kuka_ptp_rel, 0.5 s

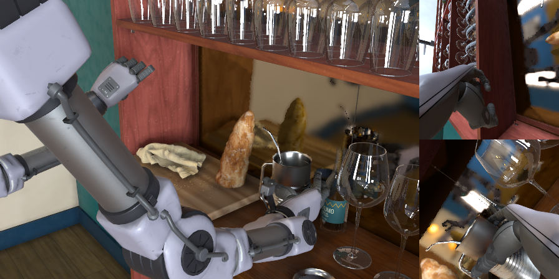R joints 23 8 48 157 -23 -60, 691 -198 1023, 74 68 3, 68 -74 0, 96, tips 15 -12 123, 26 105 125, 5 106 125, -16 106 122, -40 102 103. L joints 10 -6 82 -30 33 -29, 637 200 1219, 96 26 14, -10 73 -68, 16, tips 15 -25 108, 23 -68 109, 5 -43 74, -11 -40 66, -27 -37 60. Torso joints 638. Base. Camera -154 -600 1486, 74 56 -37, 60 -80 0

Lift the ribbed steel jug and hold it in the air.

R: PTP_REL {A1 0.76, A2 -0.65, A3 -0.61, A4 1.07, A5 1.27, A6 -2.54}
R: GRIP(70.9)
R: SET_thumb({thumb_x 0.2, thumb_y 11.0, thumb_z 0.1})
R: SET_index({index_x -0.8, index_y -4.3, index_z 0.2})
R: SET_middle({middle_x 0.0, middle_y -6.1, middle_z 0.9})
R: SET_ring({ring_x 0.8, ring_y -8.5, ring_z 0.0})
R: SET_little({little_x 1.3, little_y -6.0, little_z 3.0})
L: GRIP(16.4)
